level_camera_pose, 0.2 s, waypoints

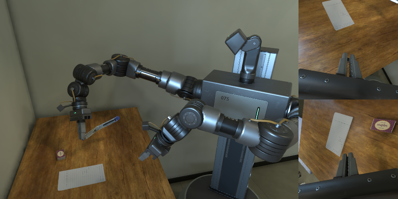R -296 594 842, 11 84 -52, -72 43 54, 3. L -22 585 701, -58 79 22, 36 0 93, 7. Camera 698, 0 44 90, 100 0 0
R426649461511584448428543554003 L494646425442579522536500593007

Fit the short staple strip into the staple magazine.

R436648451518580443433553553000 L491642423439575526539500592007
